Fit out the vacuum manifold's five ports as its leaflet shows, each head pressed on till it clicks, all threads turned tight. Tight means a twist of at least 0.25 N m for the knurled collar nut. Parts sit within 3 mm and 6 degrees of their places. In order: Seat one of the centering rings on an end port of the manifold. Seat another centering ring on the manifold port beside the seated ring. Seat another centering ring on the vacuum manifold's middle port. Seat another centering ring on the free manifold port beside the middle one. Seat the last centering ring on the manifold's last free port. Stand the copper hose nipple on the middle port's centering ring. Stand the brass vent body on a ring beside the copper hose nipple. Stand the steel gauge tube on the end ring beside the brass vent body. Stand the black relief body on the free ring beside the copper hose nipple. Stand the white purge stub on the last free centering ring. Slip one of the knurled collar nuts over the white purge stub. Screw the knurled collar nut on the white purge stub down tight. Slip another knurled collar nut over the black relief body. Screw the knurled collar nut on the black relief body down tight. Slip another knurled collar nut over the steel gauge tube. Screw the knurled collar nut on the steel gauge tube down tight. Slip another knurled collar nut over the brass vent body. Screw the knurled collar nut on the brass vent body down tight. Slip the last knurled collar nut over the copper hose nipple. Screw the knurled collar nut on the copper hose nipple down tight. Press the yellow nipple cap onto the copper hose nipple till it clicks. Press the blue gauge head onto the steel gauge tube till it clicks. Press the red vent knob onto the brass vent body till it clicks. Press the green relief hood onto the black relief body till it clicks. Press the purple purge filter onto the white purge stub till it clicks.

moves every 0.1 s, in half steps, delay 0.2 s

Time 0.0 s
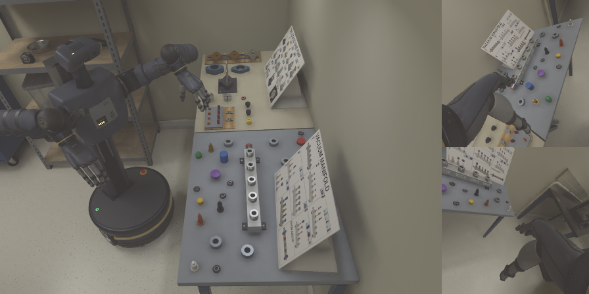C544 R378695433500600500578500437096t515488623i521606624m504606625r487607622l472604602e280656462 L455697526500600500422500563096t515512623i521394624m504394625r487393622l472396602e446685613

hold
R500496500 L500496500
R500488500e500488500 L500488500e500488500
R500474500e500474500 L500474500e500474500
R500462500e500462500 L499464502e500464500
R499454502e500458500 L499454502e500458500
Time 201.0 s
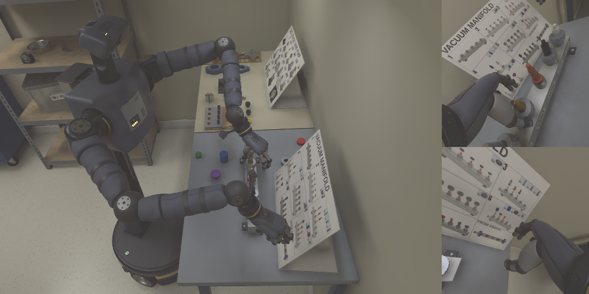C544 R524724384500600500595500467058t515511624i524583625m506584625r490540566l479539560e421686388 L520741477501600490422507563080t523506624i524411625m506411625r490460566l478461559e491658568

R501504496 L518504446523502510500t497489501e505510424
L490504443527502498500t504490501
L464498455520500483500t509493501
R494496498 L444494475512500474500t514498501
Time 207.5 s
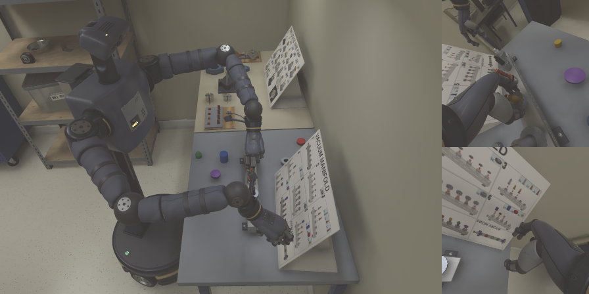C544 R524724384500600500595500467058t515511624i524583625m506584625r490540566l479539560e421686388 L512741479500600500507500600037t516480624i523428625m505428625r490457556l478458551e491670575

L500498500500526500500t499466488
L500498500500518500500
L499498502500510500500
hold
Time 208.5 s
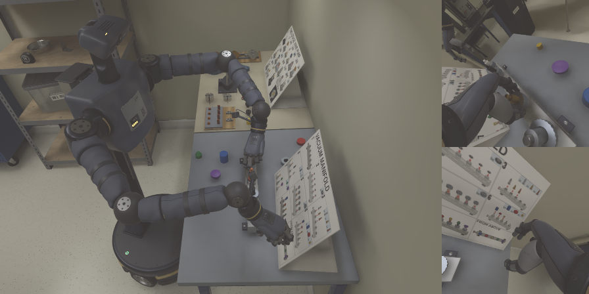C544 R524724384500600500595500467058t515511624i524583625m506584625r490540566l479539560e421685388 L513741479500600500533500594038t517481624i523427626m505427626r490457556l478458551e492675571

Lt500503500i500496500m500496500
L500500500t499503500r500500503l500502504
Lt498501500i500499500m501499500r500501504l500501503
Lr500502507l501502505
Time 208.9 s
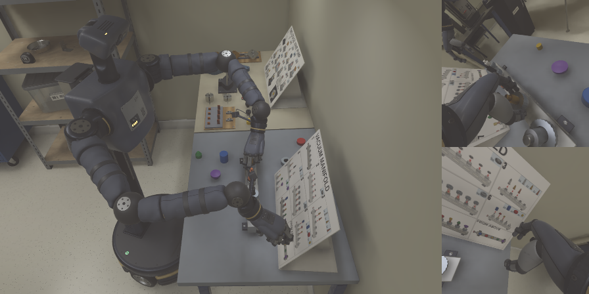C544 R524724384500600500595500467058t515511624i524583625m506584625r490540566l479539560e421685388 L513740479500600500533500594046t518484624i523423626m505423626r490457556l478458551e492675571

Lt498499500r500501504l500500503
Lr499499503l500500503
Lr500500502l500500502
Lr500500502
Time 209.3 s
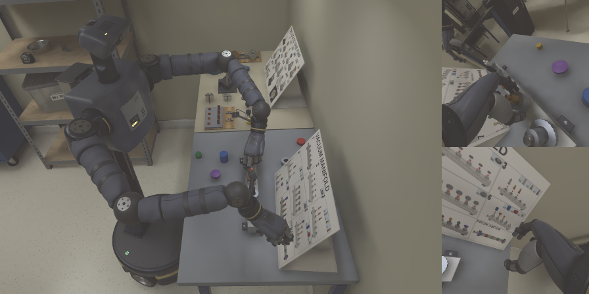C544 R524724384500600500595500467058t515511624i524583625m506584625r490540566l479539560e421685388 L513741479500600500533500594046t515484624i523423626m506423626r490459563l478460557e492675571

L500500500500498500500t500503500i500497500m500497500
L500500500500490500500r500501501l500500501
L500498500500482500500t500502500r500501501
L498498499500476500500
L498500499500468500500r500500501l501501501
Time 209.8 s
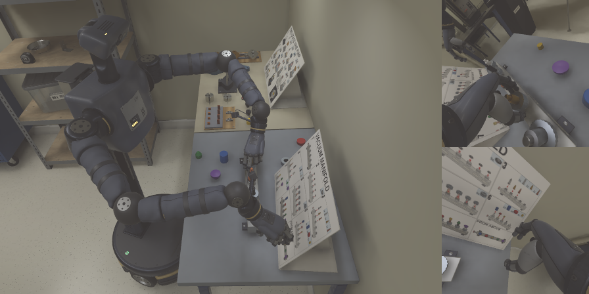C544 R524724384500600500595500467058t515511624i524583625m506584625r490540566l479539560e421685388 L513741479500600500530500595050t515486624i523421626m506421626r490459565l478460558e492675571

Re498500499 L499500502500464500500r500500501e498470513
L500500503500464500500
L500500500501466498500
L498498499500466500500
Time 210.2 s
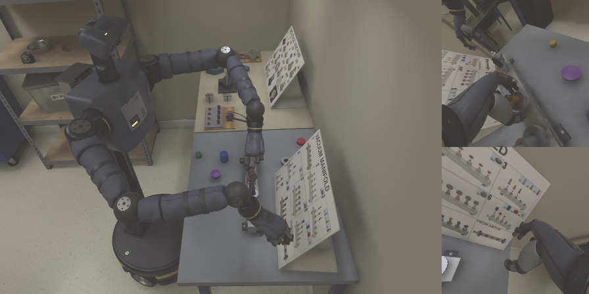C544 R524724384500600500595500467058t515511624i524583625m506584625r490540566l479539560e421685387 L512741479500600500508500600051t515487624i523420626m506420626r490460566l479461559e491670574

L498498499500464500500e497454490
L500500500500464500500
L500500500500464500500e498474493
L499500502500464500500
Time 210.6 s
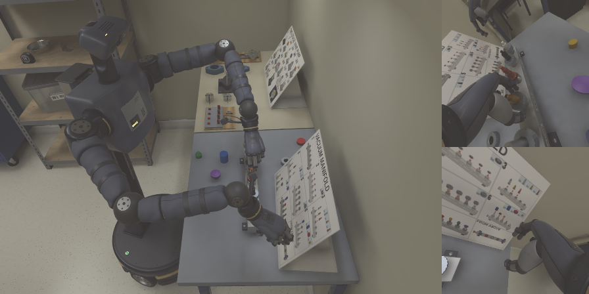C544 R524724384500600500595500467058t515511624i524583625m506584625r490540566l479539560e421685387 L512741479500600500481500598052t515487624i523420626m506420626r490460566l479461560e491662574

L499500502500464500500
L500500500500464500500
L501498498500464500500
L500500500500464500500
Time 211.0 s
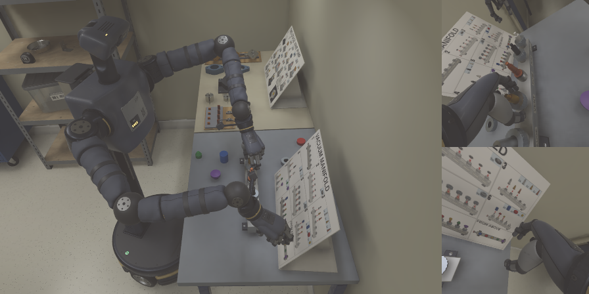C544 R524724384500600500595500467058t515511624i524583625m506584625r490540566l479539560e421685387 L512741479500600500456500590052t515487624i523420626m506420626r490460566l479461560e490658573

L498500499500466500500
L500500500500466500500
L500500500500472500500
L500500500500480500500
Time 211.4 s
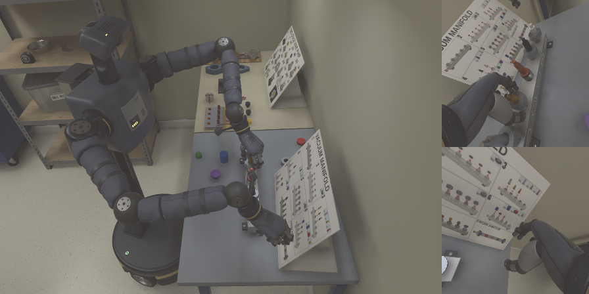C544 R524724384500600500595500467058t515511624i524583625m506584625r490540566l479539560e421685387 L512741479500600500434500575052t515487624i523420626m506420626r490460566l479461560e491660572

L500498500500488500500
hold
hold
L500500500
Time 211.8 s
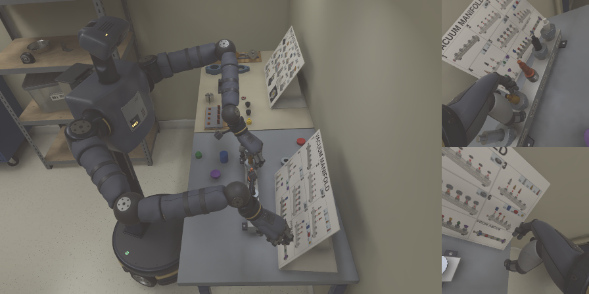C544 R524724384500600500595500467058t515511624i524583625m506584625r490540566l479539560e421685387 L513740479500600500422500563052t515487624i523420626m506420626r490460566l479461560e491661570

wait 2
L500500500
hold
L500502500
hold
L500500500
hold
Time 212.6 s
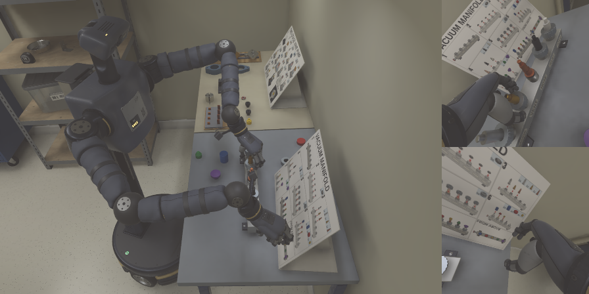C544 R524724384500600500595500467058t515511624i524583625m506584625r490540566l479539560e421685387 L513741479500600500422500563052t515487624i523420626m506420626r490460566l479461560e491662570

Lt500495500i500505500m500506500
hold
Lt500495500i500505500m500506500
Lt500496500i500506500m500506500
Lt500496500i500506500m500501499
Lt500499500i500501500m500502499
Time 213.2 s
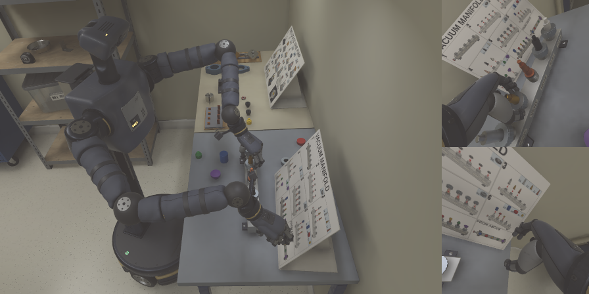C544 R524724384500600500595500467058t515511624i524583625m506584625r490540566l479539560e421685387 L513741479500600500422500563041t515482625i523426626m506426626r490460566l479461560e492662570

Lt501487497i500506498m500508497r500500498l500500499
Lt502475494i499512497m499513496r500500497l500500497
Ll501500497
Lt501476494i498513497m500514496r500500497
L500498500500508500500r500500497l501499497
L500498500500520500500m500513496
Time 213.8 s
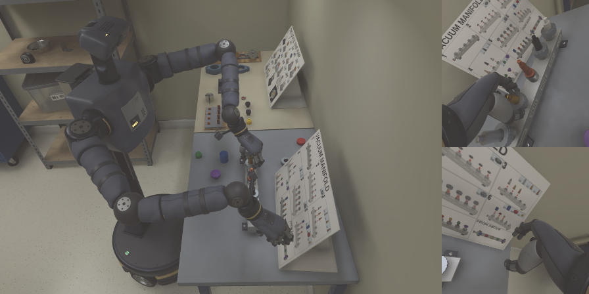C544 R524724384500600500595500467058t515511624i524583625m506584625r490540566l479539560e421685387 L513741479500600500422500563038t515480624i524427625m506427625r490460563l479461557e492662570

L500498500500530500500t501474493i499513497m499513496r500500497l500500498
L499498502498536499500t500471491i499515496m499515495r500500497l500500498
L497498500498538499500t499468490i499517496m500516495l500500498e496484505
L498500499500538500500t498467489i498518495m501516494r499499498l500499498
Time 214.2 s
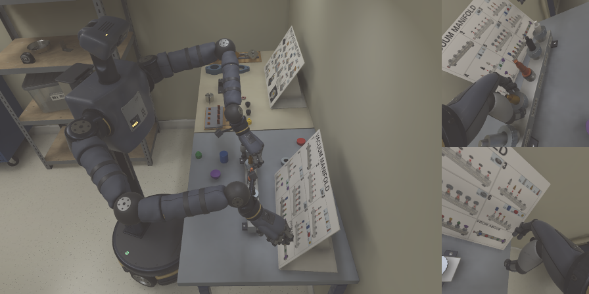C544 R524724384500600500595500467058t515511624i524583625m506584625r490540566l479539560e421685387 L513741479500600500434500575037t518480624i523427625m505428625r491460560l479460554e491661571

L498498499500538500500t496467489r499499498
L498498499500538500500l500499499
L498498499500538500500
L496498499500540500500t494467489r500499499l500499499
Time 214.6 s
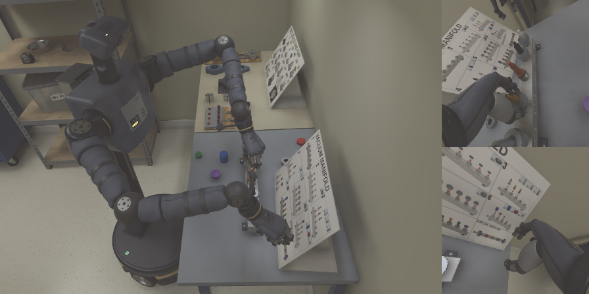C544 R524724384500600500595500467058t515511624i524583625m506584625r490540566l479539560e421686387 L513741479500600500457500590036t520479624i523427625m505429625r490459557l479459552e490658572

L497498500500538500500
L497498500500534500500t491467489i499517496m501515495r500498499
L497498500498526499500
Lt489467489
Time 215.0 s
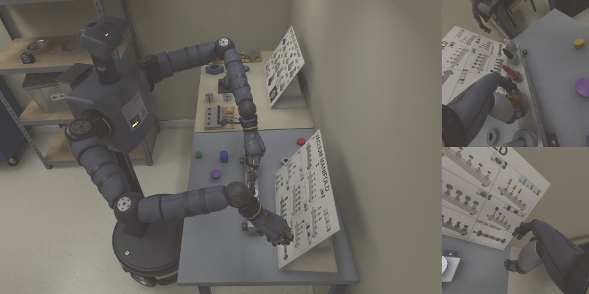C544 R524724384500600500595500467058t515511624i524583625m506584625r490540566l479539560e421686387 L513741479500600500481500598035t522479624i523428625m505429625r490458556l478458551e491661573

hold
Lt487468489
hold
Lt494483496i500509498m501508498
L496498499502504501500t502500500i500501500m500501500
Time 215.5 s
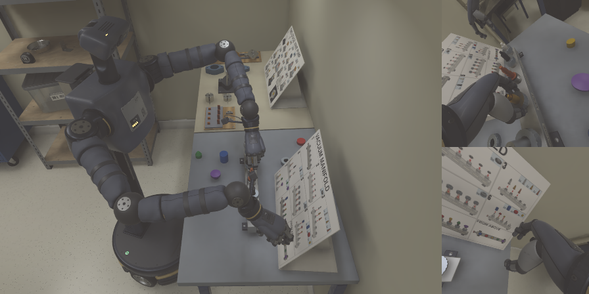C544 R524724384500600500595500467058t515511624i524583625m506584625r490540566l479539560e421685387 L513741479501600499488501599035t522479624i523428625m505429625r490457556l478458551e491664575

Lt503501500i500499500m500499500
L496500499t501502500i499498500m500497500
Lt501502500i500496500m500496500
Lt499503500i500496500m500496500r500501502l500501501
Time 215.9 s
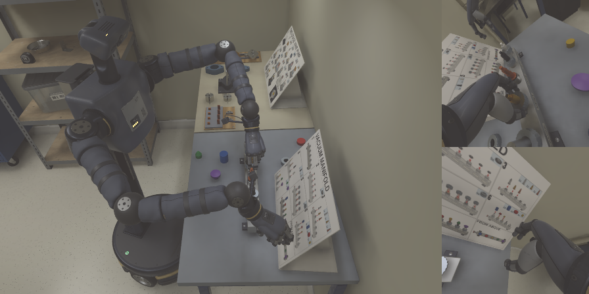C544 R524724384500600500595500467058t515511624i524583625m506584625r490540566l479539560e421685387 L513741479500600500489500599039t521482625i523427625m504428626r490457556l478458551e491664574

Lt496502500i500498500m501497500r500503503l501503503
Lt495501500r500502506l501502505
Lt495500500m501499500r500501504
Li501500500m501500500l500500502
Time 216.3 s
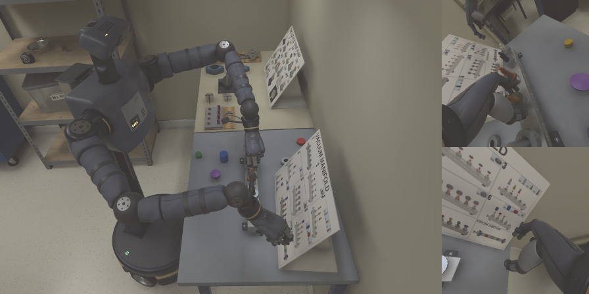C544 R524724384500600500595500467058t515511624i524583625m506584625r490540566l479539560e421686387 L513741479500600500490500600046t521484625i523423625m505423626r490459558l478460552e491665574

Lt498499500r500500502l500500502
hold
Lr500500502
L500486500t500506500i500494500m500494500r500500502l500500502
L500462500r500500502
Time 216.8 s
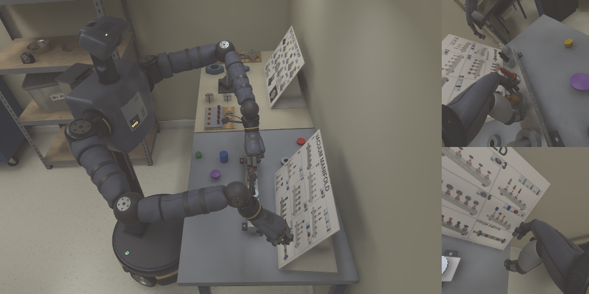C544 R524724384500600500595500467058t515511624i524583625m506584625r490540566l479539560e421686387 L513741479500600500490500599046t515484625i524423625m506423626r490460563l478461557e491665574

L502434501r500500502e494464508
L503410502500498500500l501500501
L524416511500492500500
L559444524500482500500
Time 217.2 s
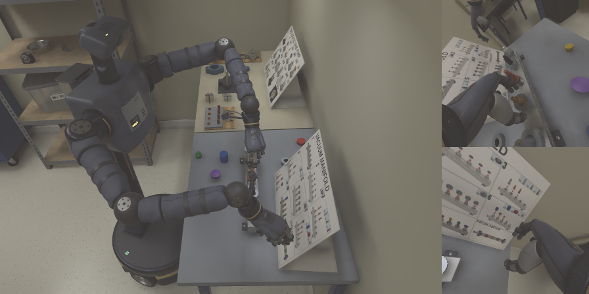C544 R524724384500600500595500467058t515511624i524583625m506584625r490540566l479539560e421685387 L513733479500600500490500599057t515489625i524417625m506417626r490460565l478461559e490661576

L586474535500476500500
L596494539500474500500e500504503
L596510539500474500500e504510495
L594520538500474500500e506516489
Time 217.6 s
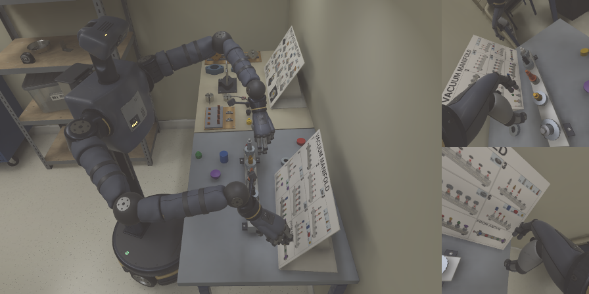C544 R524724384500600500595500467058t515511624i524583625m506584625r490540566l479539560e421685387 L524720483500600500478500598058t515490625i524417625m506417626r490460566l479461559e489657579

L585540534500476500500
L571562528501478498500
L553580520501482498500
L533594512501488498500
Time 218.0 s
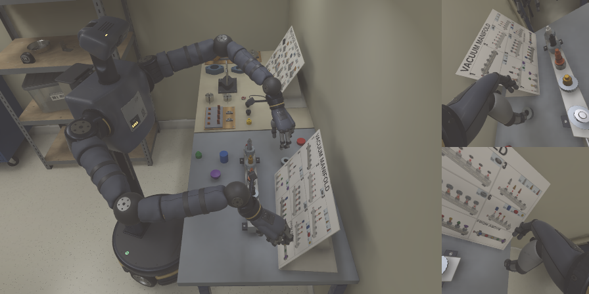C544 R524724384500600500595500467058t515511624i524583625m506584625r490540566l479539560e421686387 L544725492499600499460500592058t515490625i524417625m506417626r490460566l479461559e490661577

L515592506500492497500e507542480
L505578504500494497500
L500552500498496499500
L498524499500498500500
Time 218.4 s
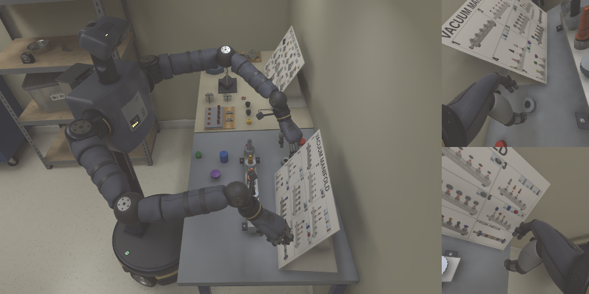C544 R524724384500600500595500467058t515511624i524583625m506584625r490540566l479539560e421685387 L553744495500600500451500587058t515490625i524417625m506417626r490460566l479461559e492671573

hold
L500498500
hold
L500506500
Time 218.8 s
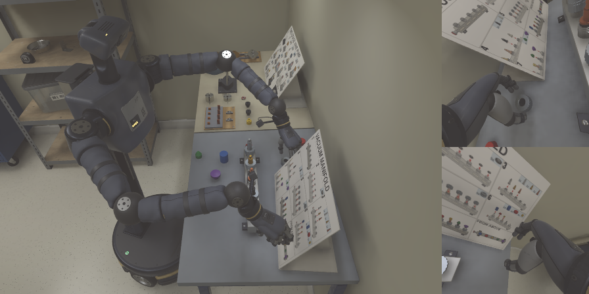C544 R524724384500600500595500467058t515511624i524583625m506584625r490540566l479539560e421685387 L553751495500600500449500586058t515490625i524417625m506417626r490460566l479461559e492674571

L499516502
L497524500
L500528500
L500524500
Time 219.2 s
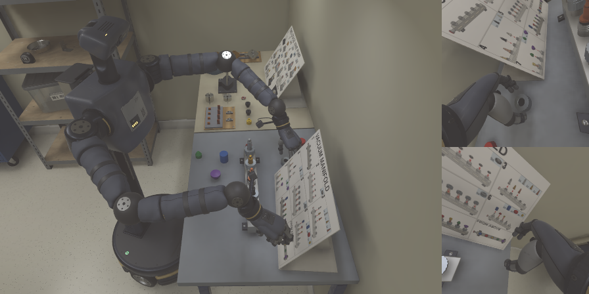C544 R524724384500600500595500467058t515511624i524583625m506584625r490540566l479539560e421685387 L553752495500600500449500586058t515490625i524417625m506417626r490460566l479461559e492675571

L500516500
L498508499
L498502499
L500500500
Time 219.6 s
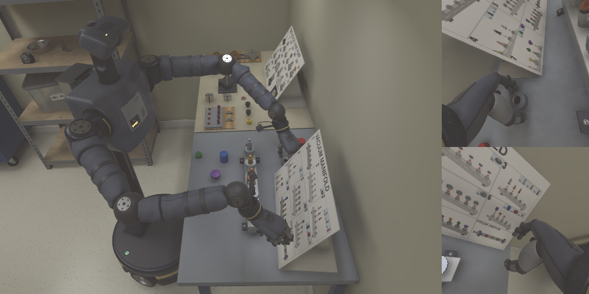C544 R524724384500600500595500467058t515511624i524583625m506584625r490540566l479539560e421685387 L553757495500600500449500586058t515490625i524417625m506417626r490460566l479461559e492679570

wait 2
Lt500495500i500505500m500505500
hold
Lt500495500i500505500m500505500
Lt500496500i500505500m500505500
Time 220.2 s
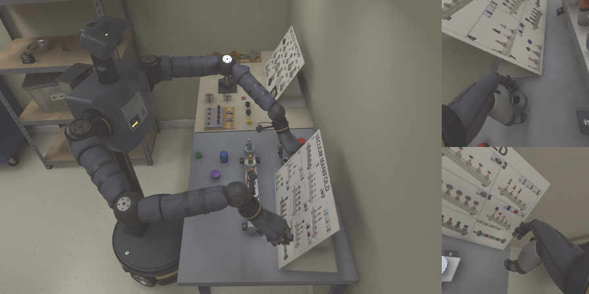C544 R524724384500600500595500467058t515511624i524583625m506584625r490540566l479539560e421685387 L553758495500600500449500586056t515489625i524418625m506418626r490460566l479461559e492679570

Lt500496500i500505500m500506500
Lt500496500i500505500m500506500
Lt500496500i500505500m500506500
Lt499500500i500503500m500500499
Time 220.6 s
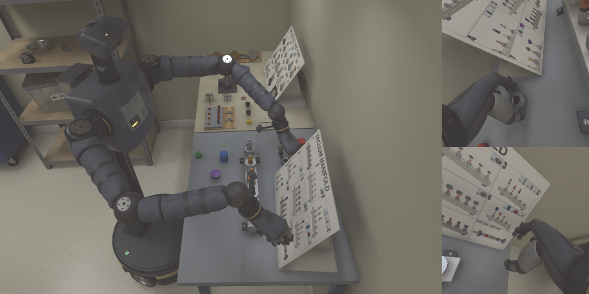C544 R524724384500600500595500467058t515511624i524583625m506584625r490540566l479539560e421685387 L553758495500600500449500586043t515483625i524425626m506425626r490460566l479461559e492679570

Lt500493499m500503499
Lt501486497i499505499m500506498r500500497l500500498
Lt502480496i499508498m500509497
Lt501482496r500500497l501500497
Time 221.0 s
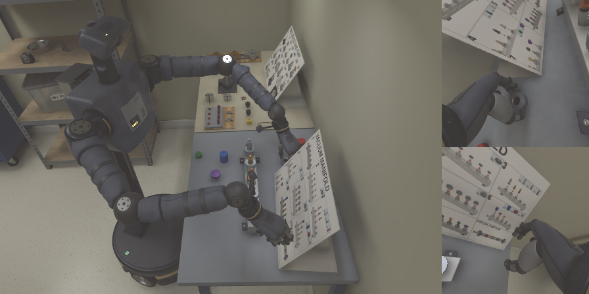C544 R524724384500600500595500467058t515511624i524583625m506584625r490540566l479539560e421685387 L553758495500600500449500586041t515483625i524428626m506427625r490460566l479461559e492679570

L500490500t501482496i499510498m500510497r500500497
L500476500l501499497
L500452500500498500500r500500497
Re500500500 L497428500500496500500e500448513
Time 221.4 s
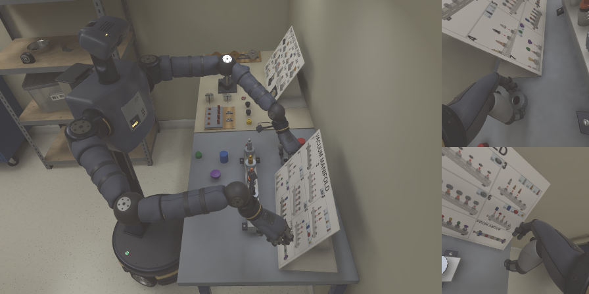C544 R524724384500600500595500467058t515511624i524583625m506584625r490540566l479539560e421685387 L553757495500600500449500586038t516481624i524428625m506428625r490460562l479461556e492678570

L494410498500494500500r500499497l500500498e499434512
L490404493500492500500e493430512
L479408482500486500500
L464418468502480501500r499499498l500499499
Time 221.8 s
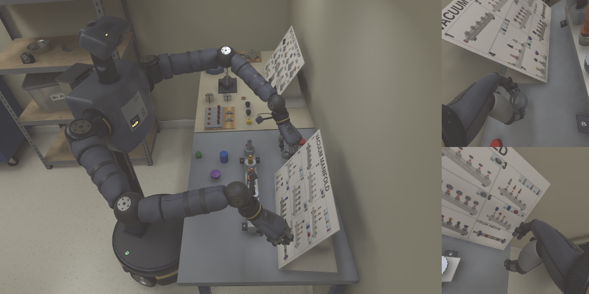C544 R524724384500600500595500467058t515511624i524583625m506584625r490540566l479539560e421685387 L552743495500600500447500585038t516481624i524428625m506428625r490459559l479460554e492668573

L448434453502476501500e489432484
L435450444500470500500e491444476
L430466437500466500500r500499499l500499499e494460468
L428474433499466502500
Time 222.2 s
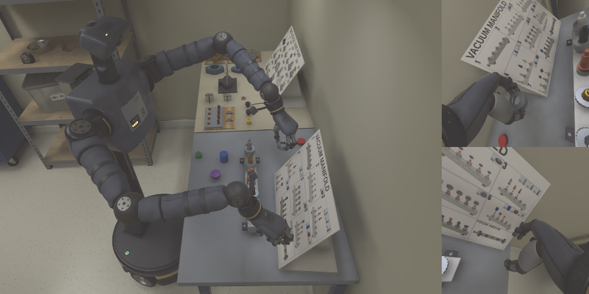C544 R524724384500600500595500467058t515511624i524583625m506584625r490540566l479539560e421685387 L545725488500600500435500576038t516481624i524428625m506428625r490458557l479459552e489653572

L428480433499466502500
L426482435500464500500
L426486435500464500500
L428490436499466502500e485474416
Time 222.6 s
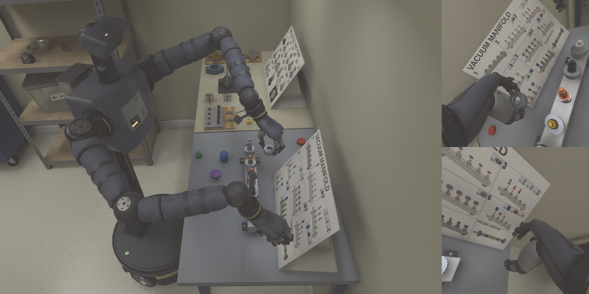C544 R524724384500600500595500467058t515511624i524583625m506584625r490540566l479539560e421685387 L529719474500600500418500558038t516481624i524428625m506428625r490458556l478458551e488644562

L442500447499474502500
L464516468500482500500
L482522487502490501500e504520475
L495512496
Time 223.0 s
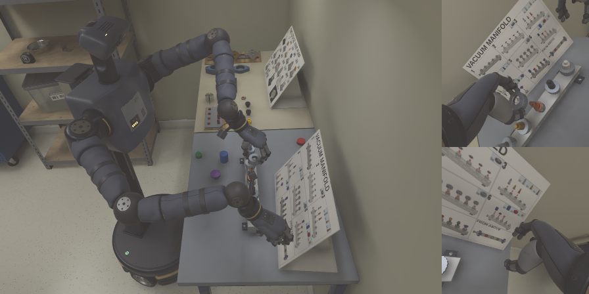C544 R524724384500600500595500467058t515511624i524583625m506584625r490540566l479539560e421685387 L515717461501600499407501537038t516481624i524428625m506428625r490458556l478458551e486639546

hold
hold
L497500500
L500508500
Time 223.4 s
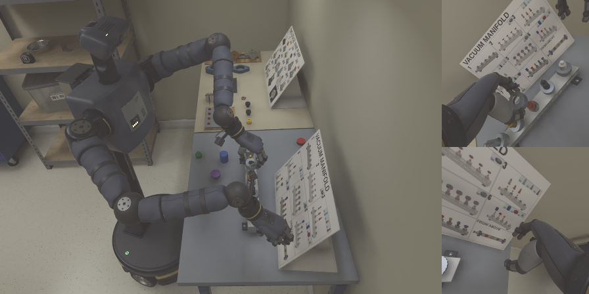C544 R524724384500600500595500467058t515511624i524583625m506584625r490540566l479539560e421686387 L513720459500600500405500532038t516481624i524428625m506428625r490458556l478458551e486641543

L502522501
L502532501e515538504
L500540500e516546505
L502546501498500499500e511536498
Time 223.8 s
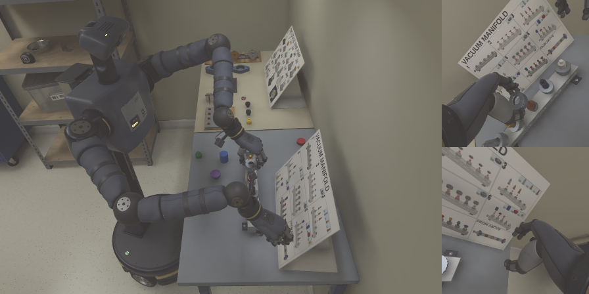C544 R524724384500600500595500467058t515511624i524583625m506584625r490540566l479539560e421686387 L512722459500600500405500532038t516481624i524428625m506428625r490458556l478458551e486643542

L500544500e506526492
L498542499e506530495
L498540499e509540502
L500532500e509540504
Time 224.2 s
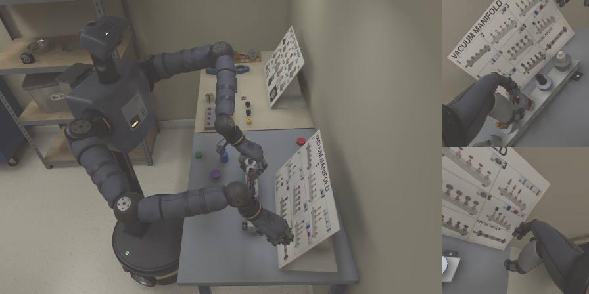C544 R524724384500600500595500467058t515511624i524583625m506584625r490540566l479539560e421685387 L513731459500600500405500532038t516481624i524428625m506428625r490458556l478458551e489651542

L500524503
L499516502500506500500
L500506500500518500500
L497500500500528500500
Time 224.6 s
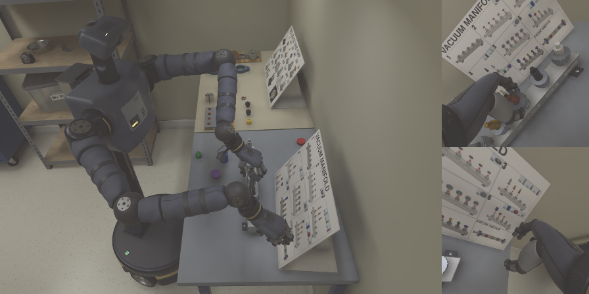C544 R524724384500600500595500467058t515511624i524583625m506584625r490540566l479539560e421685387 L513739459500600500405500533038t516481624i524428625m506428625r490458556l478458551e491659542

L499500502500532500500
L500500500500532500500
L498500499500532500500e501496518
L497500500500524500500
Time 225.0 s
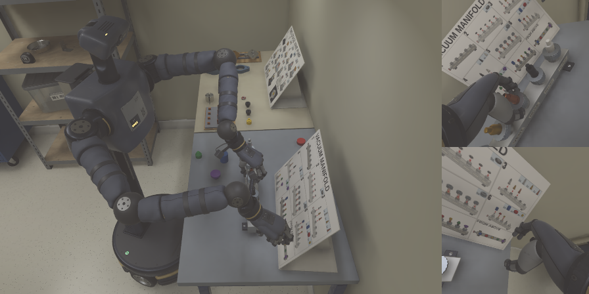C544 R524724384500600500595500467058t515511624i524583625m506584625r490540566l479539560e421685387 L513739459500600500413501549038t516481624i524428625m506428625r490458556l478458551e491659546

hold
L498500499499502502500
hold
hold
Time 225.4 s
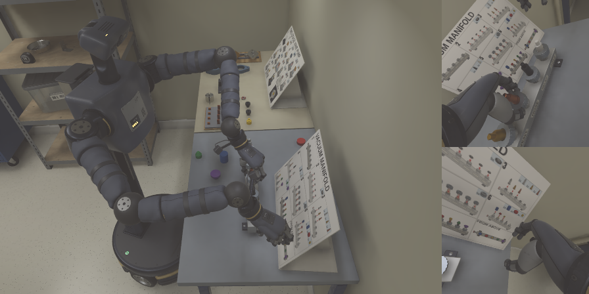C544 R524724384500600500595500467058t515511624i524583625m506584625r490540566l479539560e421686387 L513739459501600500422501563038t516481624i524428625m506428625r490458556l478458551e492659549

Lt500491499i499505499m500505499
Lt500501500i500501500m500501500
Lt500501500i500498500m500499500
Lt500502500i500497500m500497500
L499502502t500503500i500496500m500496500
Lt500508500i500491500m500491500r500501502l500501501
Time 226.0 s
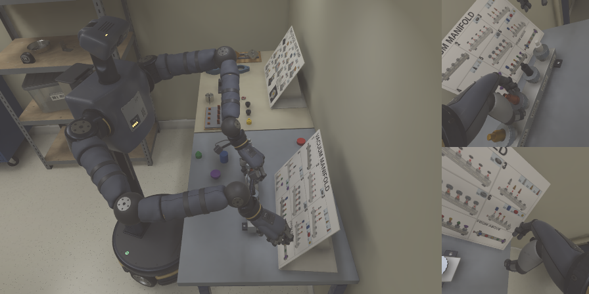C544 R524724384500600500595500467058t515511624i524583625m506584625r490540566l479539560e421686387 L513739459500600499422501563041t516483624i524426626m506427625r490458556l478458551e492659549

Lt500513500i500486500m500486500r500503503l500501503
Lt500510500r500502506l500501503
Li499494500r500501504l501501506
L500498500t499502500r500500503
